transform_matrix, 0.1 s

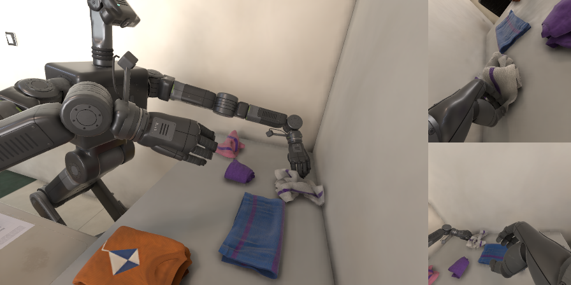R 487 -155 1101, -2 82 -57, 99 9 9, 40, tips 15 19 124, 21 74 126, 4 74 126, -13 74 122, -28 76 109. L 678 363 816, 21 4 -98, -37 93 -5, 1, tips 16 -43 122, 21 -59 125, 4 -59 125, -13 -55 122, -27 -57 109. Base. Camera 715 -563 1304, -38 83 -40, 89 45 9
right matrix: -0.120 0.993 -0.023 0.487 0.562 0.087 0.822 -0.155 0.818 0.086 -0.569 1.101; gripper: 0.040; thumb: 0.015 0.019 0.124; index: 0.021 0.074 0.126; middle: 0.004 0.074 0.126; ring: -0.013 0.074 0.122; little: -0.028 0.076 0.109
left matrix: -0.904 -0.370 0.215 0.678 -0.371 0.928 0.038 0.363 -0.213 -0.046 -0.976 0.816; gripper: 0.001; thumb: 0.016 -0.043 0.122; index: 0.021 -0.059 0.125; middle: 0.004 -0.059 0.125; ring: -0.013 -0.055 0.122; little: -0.027 -0.057 0.109
base: 0.000 0.000 0.000

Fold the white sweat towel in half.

right matrix: -0.119 0.993 -0.023 0.487 0.563 0.087 0.822 -0.155 0.818 0.085 -0.569 1.101; thumb: 0.015 0.020 0.124; middle: 0.004 0.074 0.125; ring: -0.013 0.075 0.122
left matrix: -0.904 -0.370 0.214 0.678 -0.371 0.928 0.038 0.363 -0.212 -0.045 -0.976 0.816; gripper: 0.000; thumb: 0.017 -0.057 0.116; index: 0.021 -0.050 0.121; middle: 0.004 -0.054 0.122; little: -0.027 -0.056 0.109
